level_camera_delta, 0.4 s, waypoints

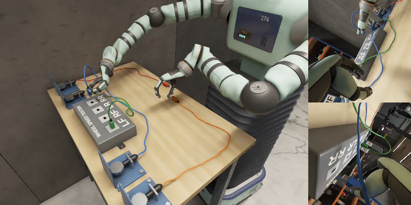R -275 432 653, -75 33 -57, 60 1 -80, 13, tips 13 26 104, 17 51 105, 3 52 105. L 25 445 625, -23 94 -25, 93 29 23, 31, tips 13 -18 104, 18 -61 105, 4 -61 105. Base. Camera 546, -2 61 79, 100 3 0

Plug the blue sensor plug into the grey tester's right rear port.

R499501499500500500487t500513496i500490497m500495499 L500500500500500500501t500500500i500500500m500500500 B500500500
